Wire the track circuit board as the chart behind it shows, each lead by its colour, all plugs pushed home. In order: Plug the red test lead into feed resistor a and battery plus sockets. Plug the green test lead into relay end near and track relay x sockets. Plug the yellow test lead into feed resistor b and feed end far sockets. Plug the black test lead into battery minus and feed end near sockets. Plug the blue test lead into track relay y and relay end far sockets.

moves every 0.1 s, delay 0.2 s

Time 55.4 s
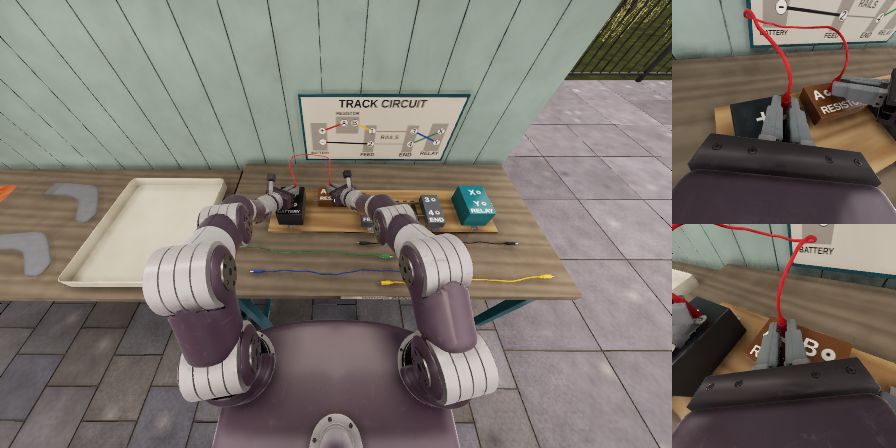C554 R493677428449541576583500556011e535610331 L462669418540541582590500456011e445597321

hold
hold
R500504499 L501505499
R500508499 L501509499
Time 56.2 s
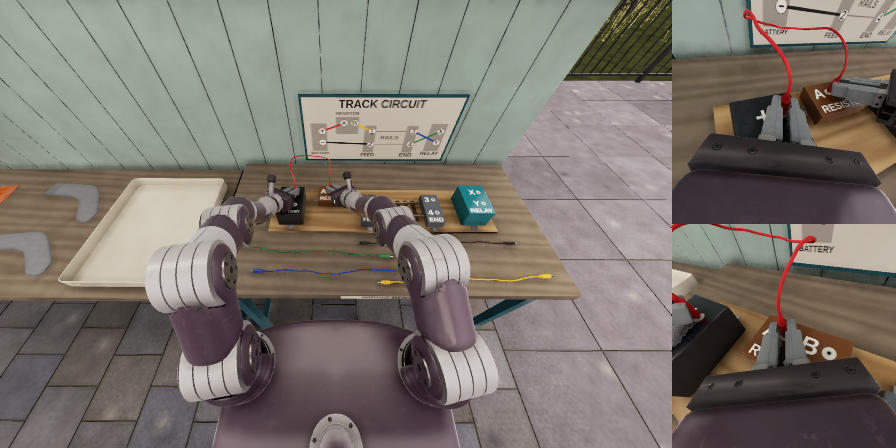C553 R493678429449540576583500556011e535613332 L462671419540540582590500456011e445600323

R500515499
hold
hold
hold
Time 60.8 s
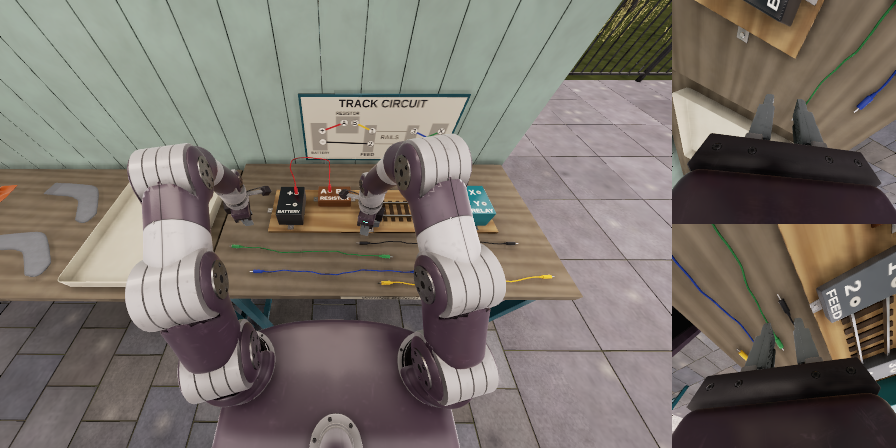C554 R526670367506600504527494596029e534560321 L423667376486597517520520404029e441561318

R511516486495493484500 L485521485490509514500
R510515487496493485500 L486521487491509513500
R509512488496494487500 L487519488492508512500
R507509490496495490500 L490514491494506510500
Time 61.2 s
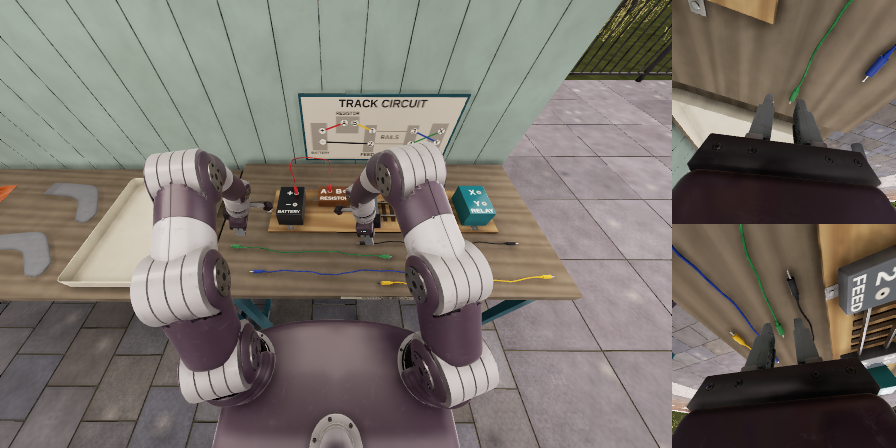C554 R530676362526597499517497598029e529564323 L417674370471595508505510401029e442566321

R505506493498497493500 L494510493496504507500
R503504496499498496500 L497505496498503504500
hold
hold
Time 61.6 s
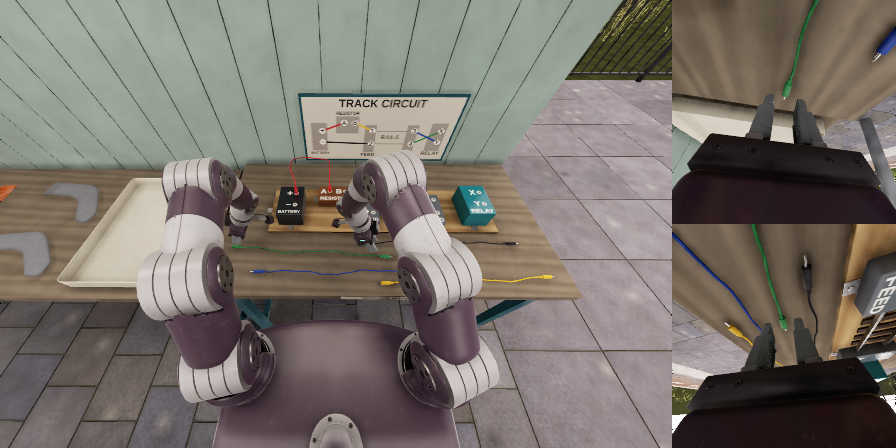C554 R533681358541591496510499600029e524570324 L412681366458591503494501400029e443573324

R501499499500500500500
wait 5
R501500498 L502499499
hold
hold
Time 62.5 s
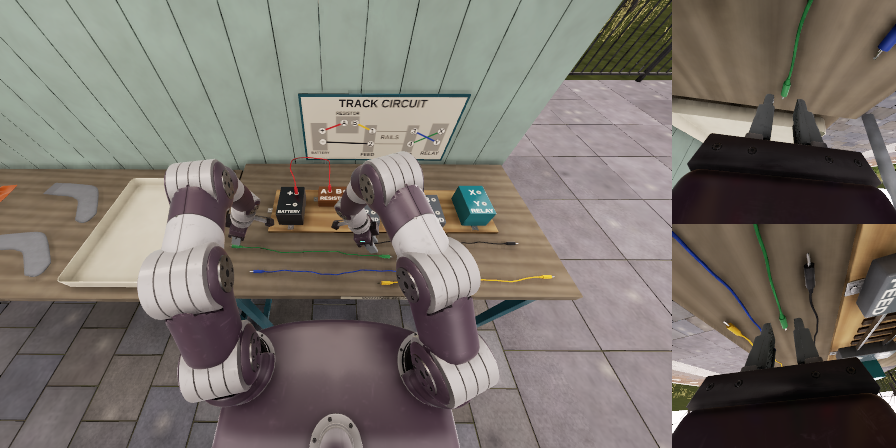C554 R534681358542591496509500600029e524570324 L412681366458591503494500400029e443573324

R501499499
hold
R503500498500500500503 L499500498500500500503
R508502497500499500500 L498503498
R514505495 L497508498
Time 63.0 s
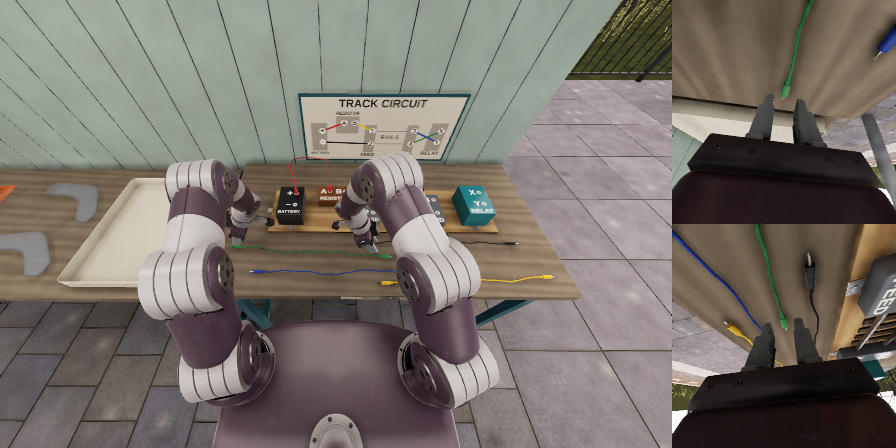C554 R534681357542591496509500600032e524570324 L412681366458591503494500400032e443573324

R519509494500498500500 L495513498500501500500
R520514495 L493516498
R517517496 L492516498500501500500
R514518497 L492514499
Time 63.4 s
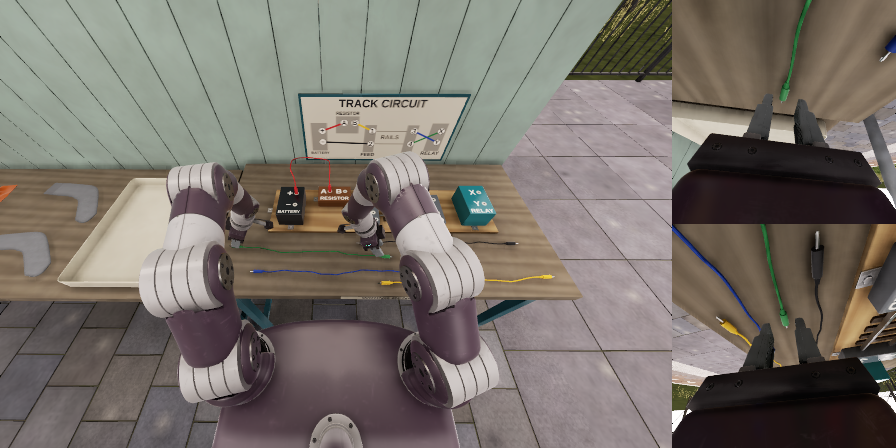C554 R541685356542591497507500600032e528571326 L410686366458591503493500400032e441577325

R511516498 L494512499
R508514498 L496510500
R505511499 L497508499
R503508499 L499505499
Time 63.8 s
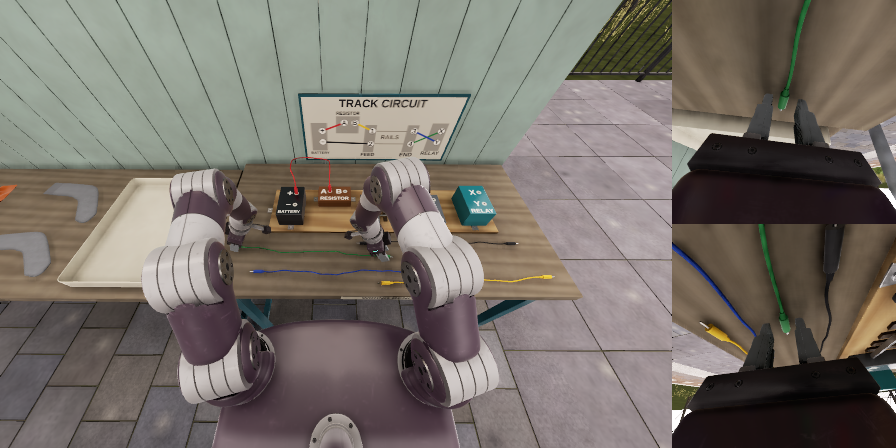C554 R546692355542591497507500600032e530576329 L407692366458591503492500400032e439581327

R502504499 L500502499
R501502499 L500501499
hold
hold
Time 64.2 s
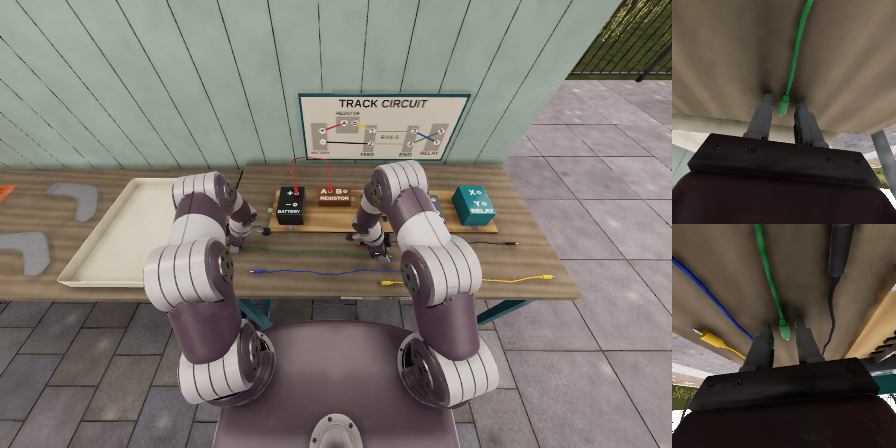C554 R546694355542591497507500600032e530578330 L406694366458591503492500400032e439583327

hold
R501500500500499500468 L501499500500500501468
R501499500 L502499500
R500499500500500500500
R500499499
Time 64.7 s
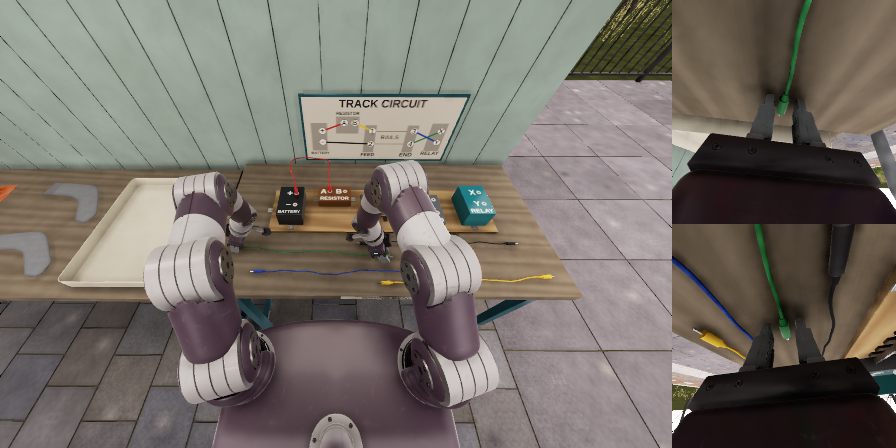C554 R546694356542591497506500600012e530578330 L406694366457590503492500400011e439583328

hold
hold
R500496499 L501496499
R499492499 L502492499
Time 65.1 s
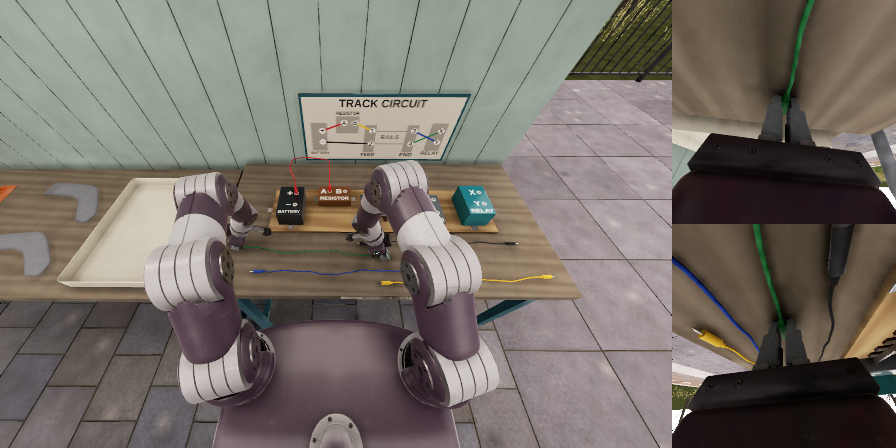C554 R546694355542591497507500600011e530578330 L406694366457590503492500400011e439583327

R498485499 L503485499
R497478499501501501500 L505478499501499499500
R497470500503503503500 L506469499503497498500
R498463499504505505500 L506461499505496498500
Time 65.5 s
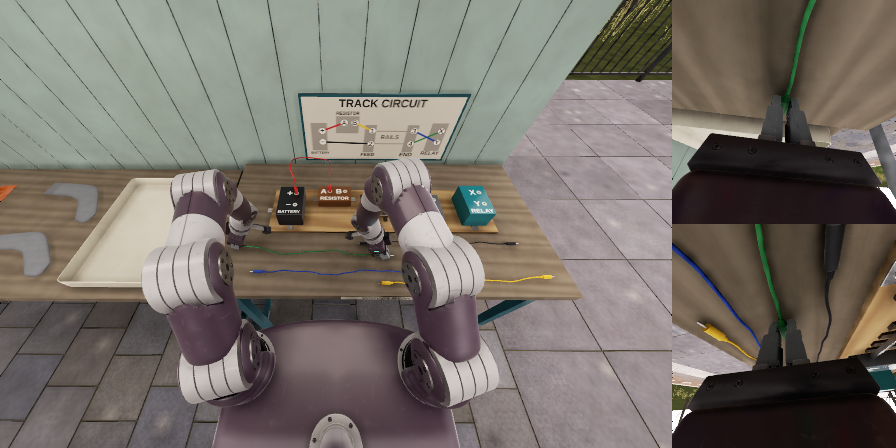C554 R545689355542591498507499600011e530573327 L408689366458591503493500400011e440579325

R499456500506507506500 L505455500507494497500
R500454501507508507500 L505453501509492496500
R501457501507508508500 L504455501509491496500
R501463501506508507500 L504461501507492497500
